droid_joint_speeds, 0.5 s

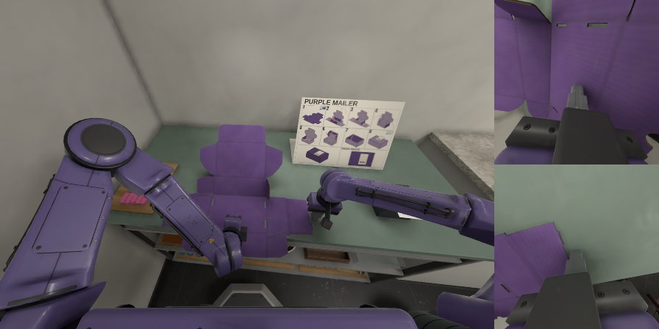R joints 103 69 60 127 -72 -87 92, 390 -254 862, 0 0 -100, -16 -99 0, 0. L joints 112 8 47 137 -114 -92 77, 371 40 866, 70 -6 -71, -71 6 -70, 0. Torso joints 741. Base. Head 0 49. Camera 125 0 1454, 66 0 -75, 0 -100 0

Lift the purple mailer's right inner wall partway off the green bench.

[0.01, -0.04, 0.00, 0.00, 0.02, 0.00, 0.04, 1.00, 0.00, 0.00, 0.00, 0.00, 0.00, 0.00, 0.00, 1.00, 0.000, 0.000, 0.000, 0.000, 0.00, 0.00]
